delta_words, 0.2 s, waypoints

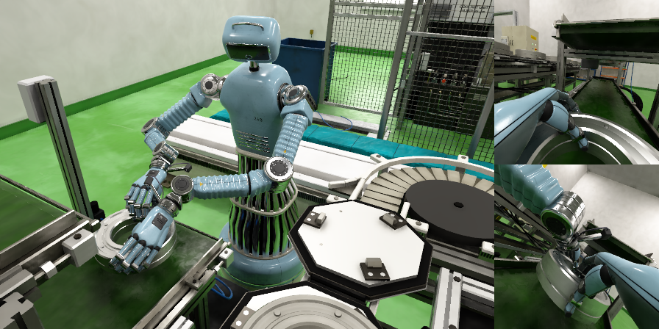R -303 672 859, -6 92 -40, -14 -40 -91, 56, tips 16 52 128, 25 125 128, 7 123 127, -11 130 123, -27 122 106. L -335 668 682, -71 70 -5, 3 11 99, 52, tips 16 -55 129, 25 -123 128, 6 -124 127, -11 -122 123, -28 -121 106. Camera 782, 0 49 87, 100 0 0

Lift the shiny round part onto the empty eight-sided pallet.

R right 20 up 39 near 17 tipnear 1 ccw 2 close 15t500521499i499483499m500491499r500496500l500500500 L right 27 up 38 near 18 tipaway 1 ccw 1 close 15t501482498i499516498m500510499r500504500l500500500
